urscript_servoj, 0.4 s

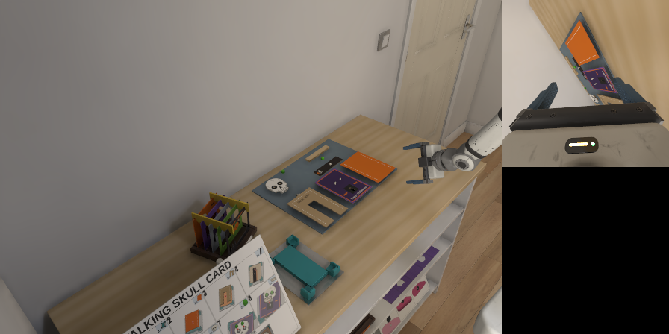R joints 19 22 132 -29 -29 -52, 604 -129 165, 81 -3 -59, -53 39 -75, 110. Torso joints 543. Base. Camera 15 999 1049, 65 -48 -59, -63 -78 -5
servoj([0.3273, 0.3822, 2.2959, -0.5011, -0.5145, -0.9163])
rq_move(0)
set_torso([0.543])
set_base([0.000, 0.000, 0.0000])

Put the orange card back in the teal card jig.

servoj([0.4812, 0.6639, 2.1762, -0.6213, -0.9665, -1.2252])
